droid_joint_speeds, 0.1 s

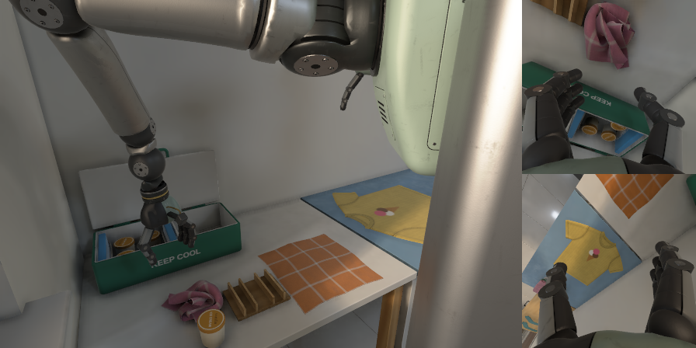R joints 132 -15 -131 72 -49 53 93, 551 103 460, 0 0 -100, 0 100 0, 126, tips 0 -75 145, 23 74 147, 0 74 147, -23 74 147. L joints 64 119 -114 113 -37 -2 49, 147 595 155, 9 -3 -100, -87 49 -9, 78, tips 0 48 145, 23 -47 147, 0 -48 147, -23 -46 147. Torso joints 888. Base. Camera -415 216 573, 92 22 -34, 22 -97 -3

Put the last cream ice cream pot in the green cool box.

[0.00, 0.00, 0.00, 0.00, 0.00, 0.00, 0.00, 0.00, 0.000, 0.000, 0.000, 0.000, 0.000, 0.000, 0.000, 0.000, 0.000, 0.000, 0.000, 0.000, -0.20, 0.18, -0.28, 0.56, 0.27, -0.46, -0.37, 0.38, 0.000, 0.000, 0.000, 0.000, 0.000, 0.000, 0.000, 0.000, 0.000, 0.000, 0.000, 0.000, 0.000, 0.000, 0.000, 0.00]
